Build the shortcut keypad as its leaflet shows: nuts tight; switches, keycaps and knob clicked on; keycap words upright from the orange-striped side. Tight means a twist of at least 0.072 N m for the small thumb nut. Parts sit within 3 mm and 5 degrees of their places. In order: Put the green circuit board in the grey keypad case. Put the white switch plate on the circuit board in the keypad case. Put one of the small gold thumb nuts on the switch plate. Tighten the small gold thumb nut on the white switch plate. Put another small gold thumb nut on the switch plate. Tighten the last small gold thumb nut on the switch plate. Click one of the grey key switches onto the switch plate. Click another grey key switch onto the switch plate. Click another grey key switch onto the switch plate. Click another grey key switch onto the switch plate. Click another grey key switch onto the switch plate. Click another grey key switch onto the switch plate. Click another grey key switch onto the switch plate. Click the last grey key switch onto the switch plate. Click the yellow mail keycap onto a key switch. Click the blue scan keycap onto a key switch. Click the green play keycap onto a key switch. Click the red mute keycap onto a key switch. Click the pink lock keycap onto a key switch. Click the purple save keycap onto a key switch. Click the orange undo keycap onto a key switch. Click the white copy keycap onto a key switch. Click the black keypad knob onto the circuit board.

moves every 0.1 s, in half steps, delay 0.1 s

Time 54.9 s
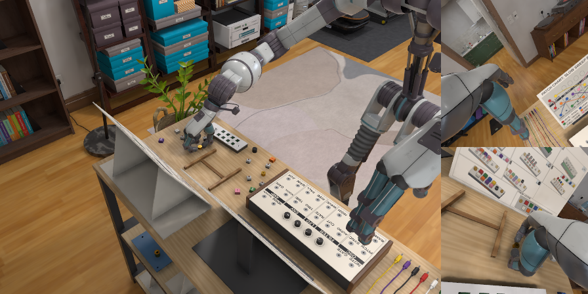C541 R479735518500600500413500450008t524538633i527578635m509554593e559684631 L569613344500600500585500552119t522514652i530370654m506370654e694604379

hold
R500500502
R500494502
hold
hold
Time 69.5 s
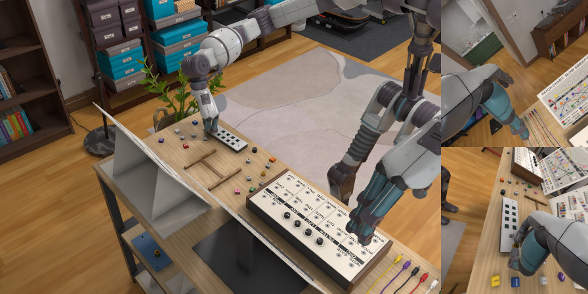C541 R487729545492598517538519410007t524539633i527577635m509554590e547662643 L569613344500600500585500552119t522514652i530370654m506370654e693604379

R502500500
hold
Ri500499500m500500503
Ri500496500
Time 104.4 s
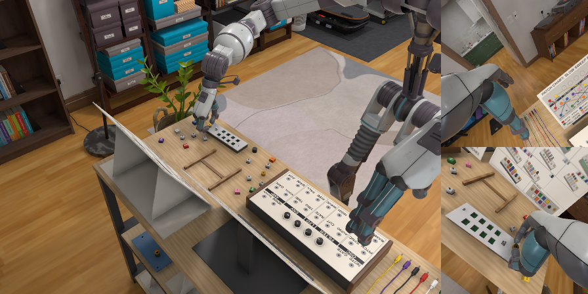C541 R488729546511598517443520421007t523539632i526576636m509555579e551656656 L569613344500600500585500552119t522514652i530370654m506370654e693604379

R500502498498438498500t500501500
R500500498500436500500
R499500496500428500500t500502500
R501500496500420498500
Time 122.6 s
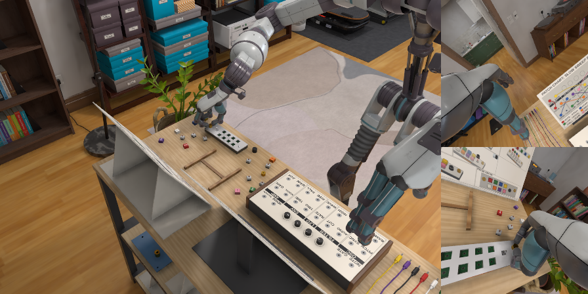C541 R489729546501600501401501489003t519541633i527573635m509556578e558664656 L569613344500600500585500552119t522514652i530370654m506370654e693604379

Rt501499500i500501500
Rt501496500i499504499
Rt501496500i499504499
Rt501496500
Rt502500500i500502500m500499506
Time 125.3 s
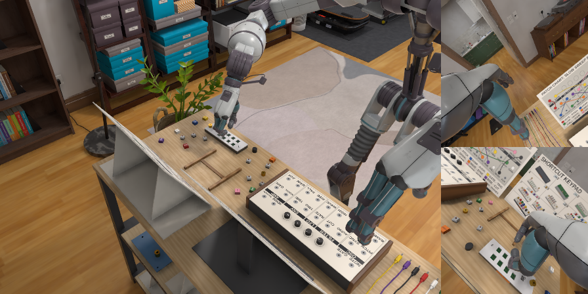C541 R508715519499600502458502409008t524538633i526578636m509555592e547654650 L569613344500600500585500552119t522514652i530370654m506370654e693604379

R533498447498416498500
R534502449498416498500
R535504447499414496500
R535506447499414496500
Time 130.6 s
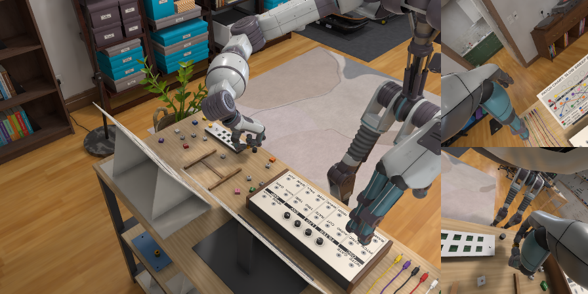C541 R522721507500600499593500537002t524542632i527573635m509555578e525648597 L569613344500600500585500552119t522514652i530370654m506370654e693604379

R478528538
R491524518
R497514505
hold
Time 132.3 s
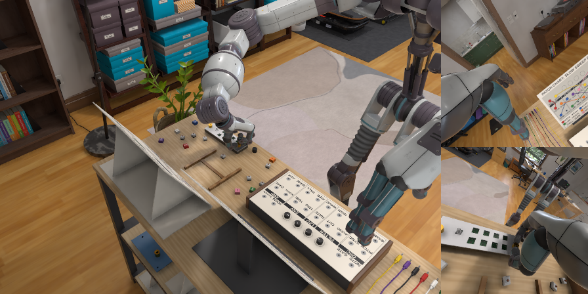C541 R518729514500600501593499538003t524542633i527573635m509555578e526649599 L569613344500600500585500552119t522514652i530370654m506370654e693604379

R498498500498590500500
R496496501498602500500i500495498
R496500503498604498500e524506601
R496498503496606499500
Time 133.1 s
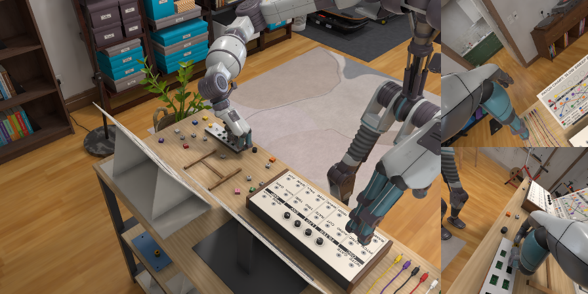C541 R516729514500600502557502418002t525542633i527573635m509555578e534650631 L569613344500600500585500552119t522514652i530370654m506370654e694604379

R500498502496582501500
R500498502496574501500
R502498502496572503500e530510543
R502498502498570502500
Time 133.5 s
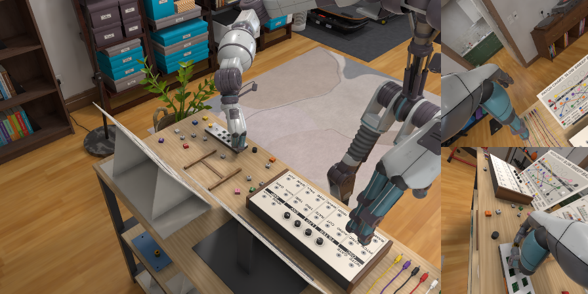C541 R516729515501600502503502400002t525542633i527573635m509555578e539648644 L569613344500600500585500552119t522514652i530370654m506370654e693604379

R503500504498570502500
R502498502498572502500
R502498502498576502500
R502498502500584502500
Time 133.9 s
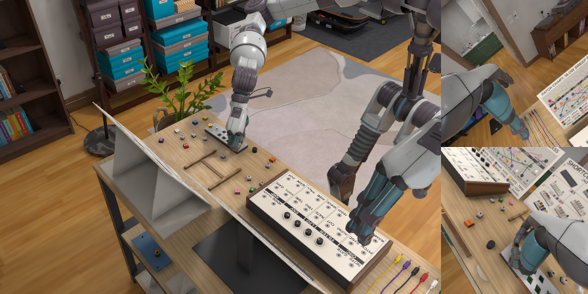C541 R516729515502600501448502414002t525542633i527573636m509555578e546655649 L569613344500600500585500552119t522514652i530370654m506370654e694604379

R502500502501594504500
R504500499503600504500
R504498499503604504500
R504498499503596504500
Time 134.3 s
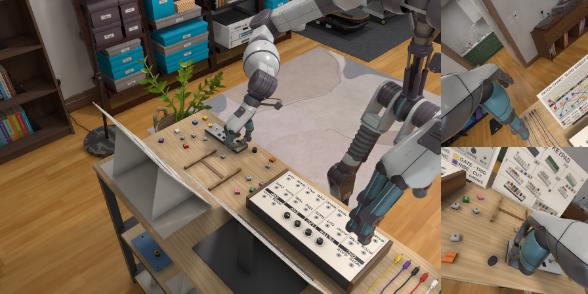C541 R517729516502600500406502466002t525542633i527573635m509555578e553672640 L569613344500600500585500552119t522514652i530370654m506370654e694604379

R504498497503580504500e516568418
R502498498505552503500
R502498498504524501500
R500498500
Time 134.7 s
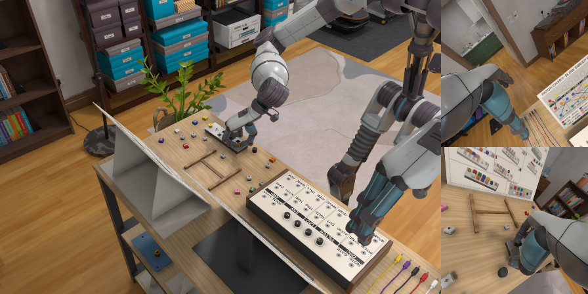C541 R517729516501600500400501505002t525542633i527573636m509555578e555682629 L569613344500600500585500552119t522514652i530370654m506370654e693604379

hold
Rt500505498i501494497
Rt500503499i501497499
R500498500500498500500t500499500i500500501
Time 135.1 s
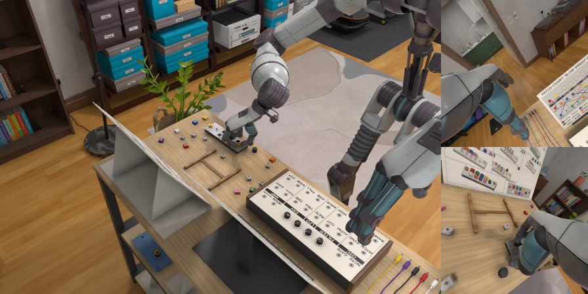C541 R517729516501600501400501505002t525542633i527573636m509555578e555682629 L569613344500600500585500552119t522514652i530370654m506370654e693604379

R500498500500482500500i500501500
R498500500500462500500
R498500500500434500500t500499500i500501499
R496500501500406500500t500498499i500502499e477418585
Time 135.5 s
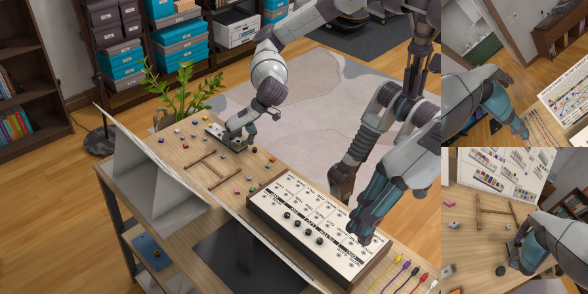C541 R517729515501600502402501480005t525540633i527575636m509555578e554676635 L569613344500600500585500552119t522514652i530370654m506370654e694604379

R496500501498392500500
R496498499496396499500
R498498498495404497500i499501500m500499502
R498498498497414496500t500501500i500501500m500499507
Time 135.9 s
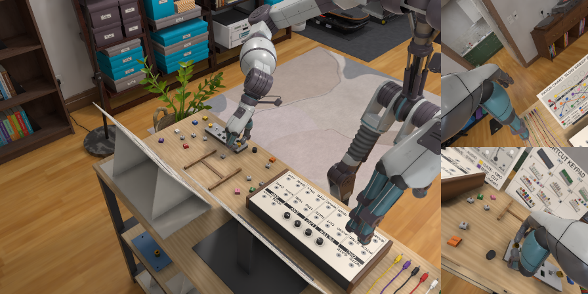C541 R516729515499600502440502420007t525538633i527576635m509555578e548660648 L569613344500600500585500552119t522514652i530370654m506370654e693604379

R498500498497422496500m500498509
R499500496497428496500m500499509
R498498498497430496500m500500508
R498498498497432496500
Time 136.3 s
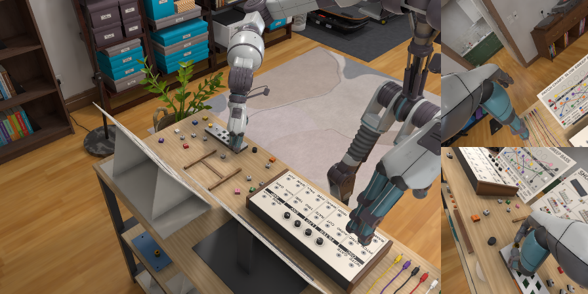C541 R516729515499600502482502402006t525539633i527577635m509553588e544652648 L569613344500600500585500552119t522514652i530370654m506370654e693604379

R498498498497432496500
R501500496500428498500
R501500496500424498500
R503500495502414498500
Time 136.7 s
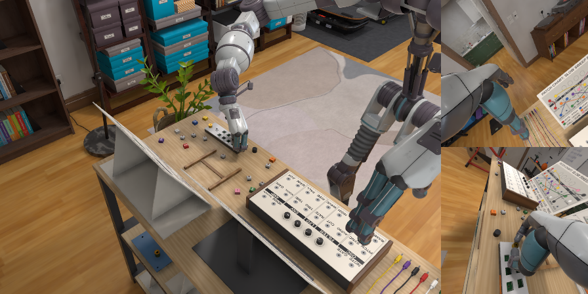C541 R516729514499600500530500405006t525539633i527577635m509554592e539649643 L569613344500600500585500552119t522514652i530370654m506370654e693604379

R501500496502402498500m500500501e466512411
R503500495502392498500
R503500495502388500500
R505500495504384499500e464498380
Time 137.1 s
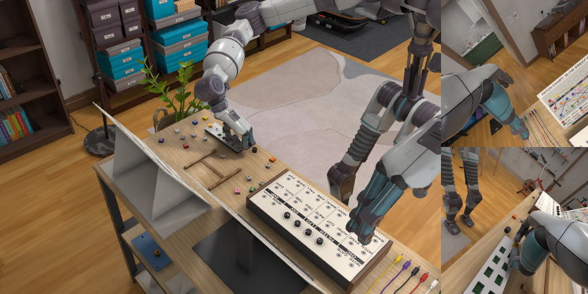C541 R516729514500600499584500446006t525539633i527577635m509554593e533652627 L569613344500600500585500552119t522514652i530370654m506370654e693604379

R506500497504382499500
R504498497504392499500
R506500501506410501500
R502498502506438501500e488486445
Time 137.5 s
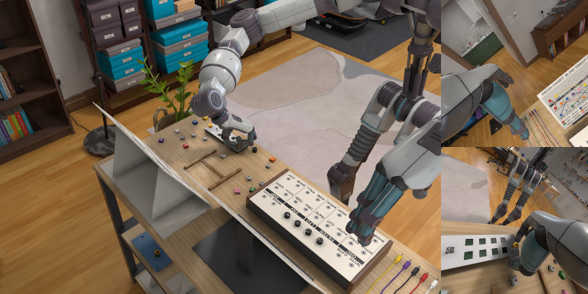C541 R518729514501600499596500527006t525539633i527577635m509554593e527651603 L569613344500600500585500552119t522514652i530370654m506370654e693604379

R502498500504470501500
hold
R502502502
hold
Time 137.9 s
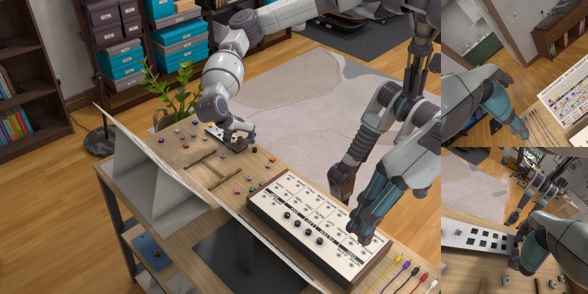C541 R518729514501600500592499539006t525539633i527577635m509554593e526650599 L569613344500600500585500552119t522514652i530370654m506370654e693604379

hold
R500500500500502500500t500501500i500498500
R502502502500504500500t499504500i500495500
R500502502500508500500
R500500502500512500500t500499500i501495500
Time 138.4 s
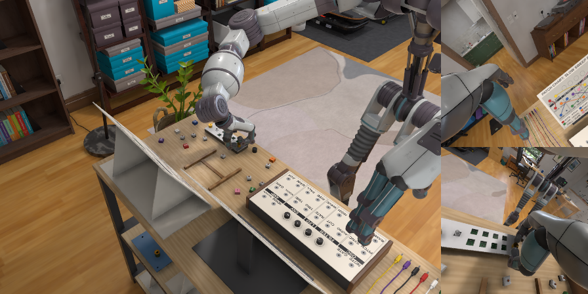C541 R518729514500600500593499537004t524540633i527574635m509554593e526650600 L569613344500600500585500552119t522514652i530370654m506370654e693604379

R500500500500530500500t501500500i500499500
R500500500500550500500t501503499i500498499m500500498
R496500501500574500500t501506498i501496497m500499496e513506559
R496502501500590500500t501507497i501495497
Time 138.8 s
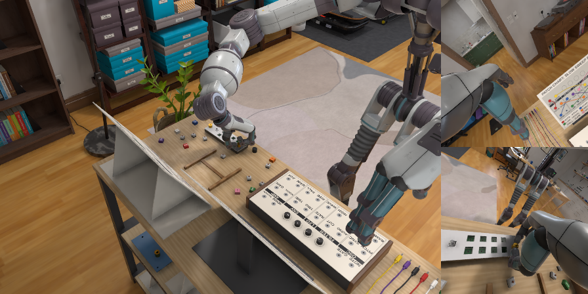C541 R518729514500600501599500512004t524540633i527573635m509554592e528652607 L569613344500600500585500552119t522514652i530370654m506370654e694604379

R496500501498600500500t501508497i501495497m500500496
R496500503496602501500i501495498m500500496e526502603
R497498505496600501500m500500496
R497498505496600499500t502506498m500500496
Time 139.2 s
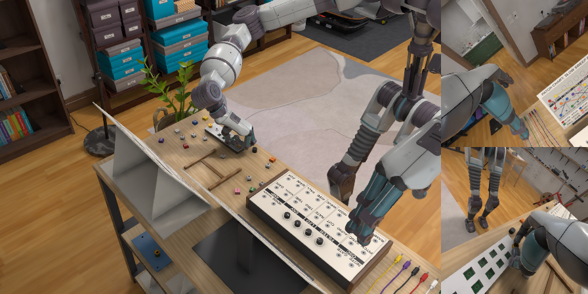C541 R517729514500600502589501454002t523541633i527572635m509554587e531652620 L569613344500600500585500552119t522514652i530370654m506370654e693604379

R499500504496598499500m500500496e533486596
R499500504496594501500
R499498504496584503500m500500496
R501500504496576503500
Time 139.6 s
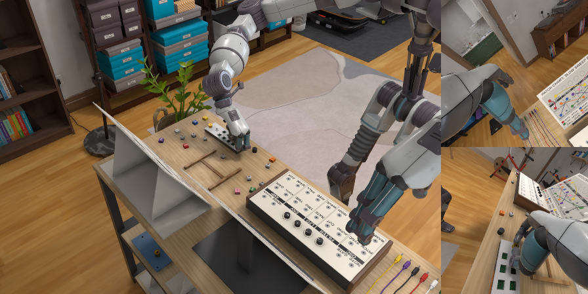C541 R516729514501600502533502406002t523541633i527573635m509553582e538649641 L569613344500600500585500552119t522514652i530370654m506370654e694604379

R501500504496570501500
R501500504498568500500m500502499
R503500504498566502500
R503500504498568502500
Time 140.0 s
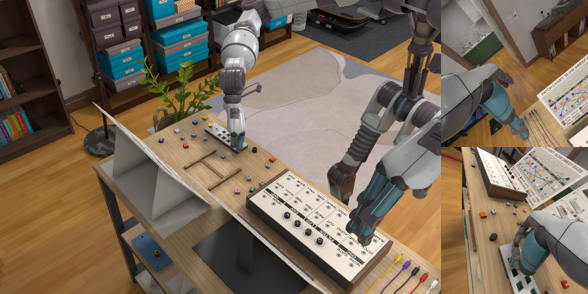C541 R516729515501600502484502401002t523542633i527573635m509554579e543650648 L569613344500600500585500552119t522514652i530370654m506370654e694604379

R503500504498572502500
R502500502500578502500
R502500502500586502500e523560482
R504500501500594502500
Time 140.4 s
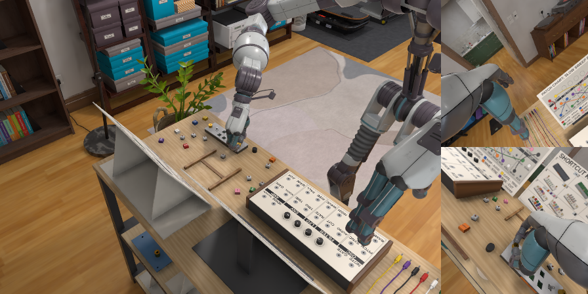C541 R516729516502600501443502418002t523542633i527573635m509555579e547656649 L569613344500600500585500552119t522514652i530370654m506370654e694604379

R504500501501600504500
R504500501503600504500e519584423
R504498501503588504500
R504498499505572503500
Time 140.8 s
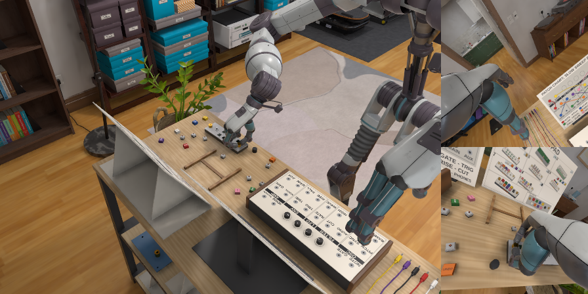C541 R517729516502600499404502471002t524542633i527573635m509555579e551671639 L569613344500600500585500552119t522514652i530370654m506370654e693604379

R502500500504544501500
R502500500504520501500
hold
Rt502504499i500496498m500501499
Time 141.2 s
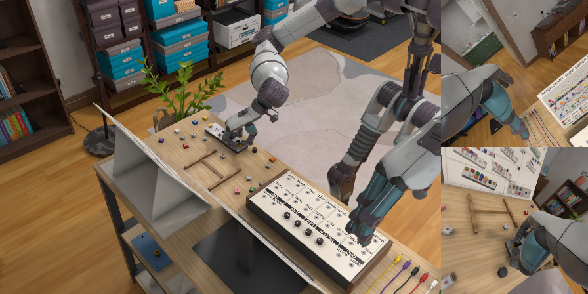C541 R517729516501600500400501506002t524542633i527573635m509555579e553680629 L569613344500600500585500552119t522514652i530370654m506370654e693604379

Rt502503499
R500500498500498500500t501501499i500498499m500500499
R500500498500494500500t499500500i501500500m500499501
R500500500500478500500t499500500
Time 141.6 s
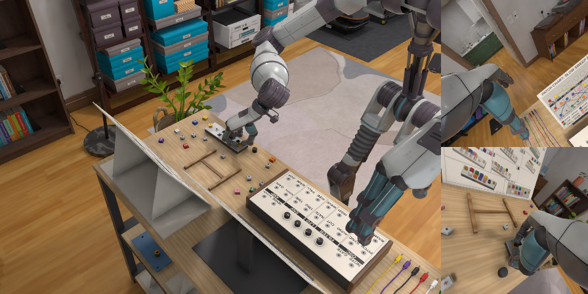C541 R517729516501600501400501505003t524541633i527573635m509556578e553680629 L569613344500600500585500552119t522514652i530370654m506370654e693604379

R498500500500456500500t500499500i501501500e488460545
R496500501500426500500i500501500
R498500498498402500500t500498500i499502500
R498500500498394498500e480410579
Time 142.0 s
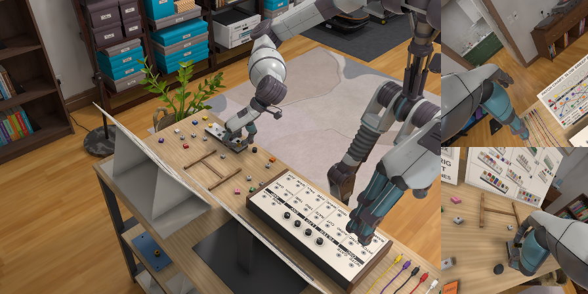C541 R517729516500600503406501467005t524540633i528575636m509555580e550669640 L569613344500600500585500552119t522514652i530370654m506370654e694604379

R496498501497400496500
R496496499495408497500t500501500
R497498496495418497500t500501500m500500503
R498498498495424497500m500499507
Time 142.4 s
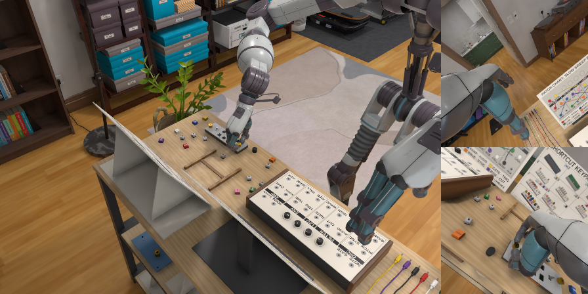C541 R516729515499600502448502415007t524539633i527576636m509555580e545654648 L569613344500600500585500552119t522514652i530370654m506370654e693604379

R498500498497428496500m500498509
R496498499497432496500m500500507
R499498496497434496500m500500505
R499498496500432498500m500501504
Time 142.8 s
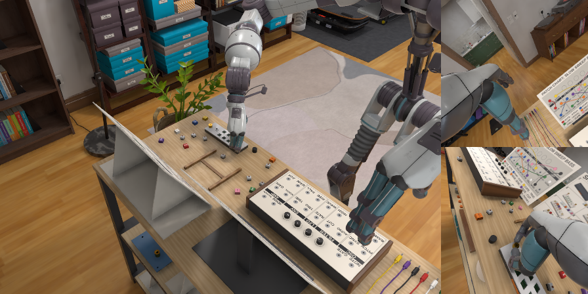C541 R516729515500600501495501400005t524540633i527576636m509554589e540647646 L569613344500600500585500552119t522514652i530370654m506370654e693604379

R501500496500428498500
R501500496500424498500
R501500496502414498500
R501498496502402498500e466512411
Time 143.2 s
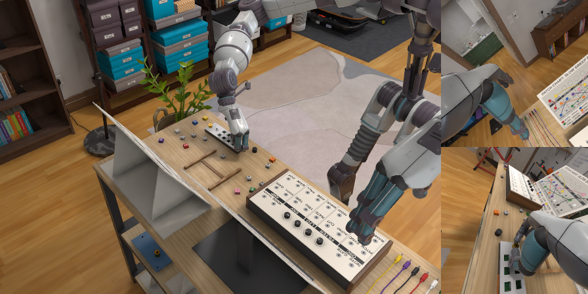C541 R516729515499600500544500410006t524540633i527576636m509555592e536649636 L569613344500600500585500552119t522514652i530370654m506370654e693604379

R503498495502392498500m499500501
R503500495502386498500
R506500497504384499500e466500380
R506500497504382499500
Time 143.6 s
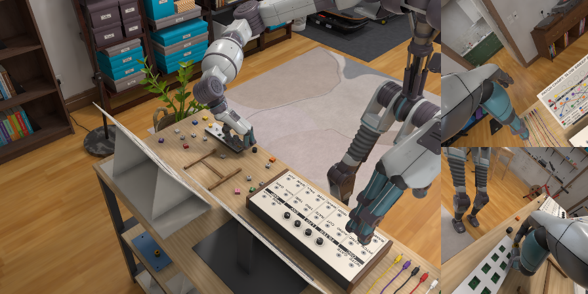C541 R517729514500600499590500456006t524540633i527576636m508554593e531651621 L569613344500600500585500552119t522514652i530370654m506370654e693604379

R504496497504392501500
R504500499506412501500e482488420
R502498502506442501500
R502500502504472499500
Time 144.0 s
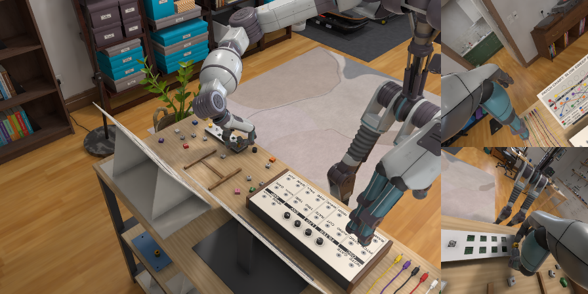C541 R518729514500600499594500533006t524540633i527576636m508554593e526649600 L569613344500600500585500552119t522514652i530370654m506370654e693604379

hold
R500500500
Rt501500500i500499499
Ri500496499
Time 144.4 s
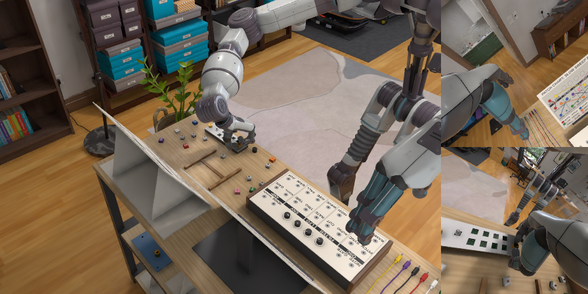C541 R518729514501600500592499539006t524540633i527576636m508554593e526649599 L569613344500600500585500552119t522514652i530370654m506370654e693604379

R502500500500502502500i500495500
R500500502500506502500
R500500502500510500500t500501500i500500499
R498500500500524500500t500504499i500498498m500500498
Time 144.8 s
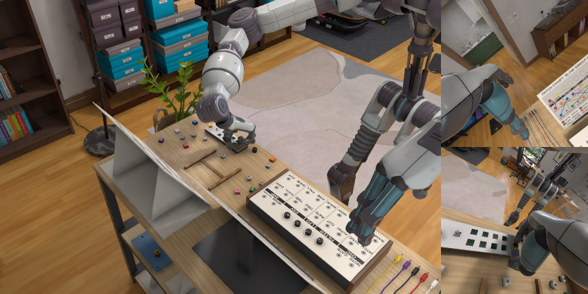C541 R518729514500600500593500538004t524539633i527573636m508554593e526649600 L569613344500600500585500552119t522514652i530370654m506370654e693604379

R498500498500542500500t501507498i501496497m501499496
R498500500500566500500e511506551
R496500503500586498500t501506498i501495498m500500496
R496500503498596500500m500500496
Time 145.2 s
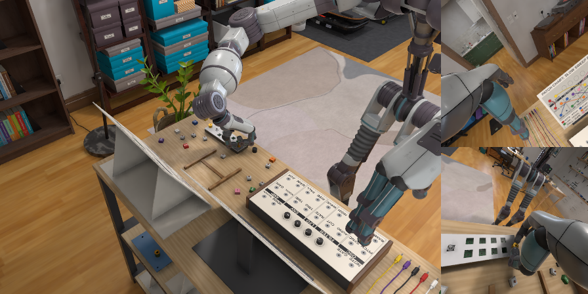C541 R518729514500600501599500511002t524541633i527573634m509554590e527650605 L569613344500600500585500552119t522514652i530370654m506370654e693604379

R496500503498600500500i501495498m500500496e524502599
R496500503498602500500t501506498m500500496
R496500503496602501500m500500496
R499500504496598501500e532486600
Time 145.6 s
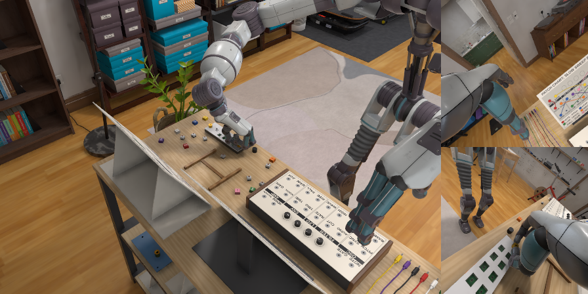C541 R517729514500600503578502437002t524542633i527573635m509554584e533650628 L569613344500600500585500552119t522514652i530370654m506370654e693604379

R499500506496594501500m500500496
R499500504496588501500
R501500504496582501500
R501500504496574501500m500502498e533508551
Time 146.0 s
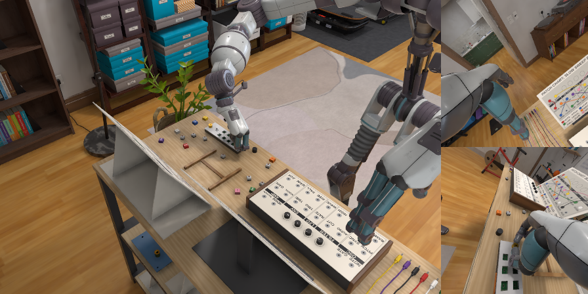C541 R516729514501600503531502405002t524542633i527573635m509554580e537647640 L569613344500600500585500552119t522514652i530370654m506370654e694604379

R501500504496568503500
R503500504498566502500
R503500504498566502500
R503502504498570502500
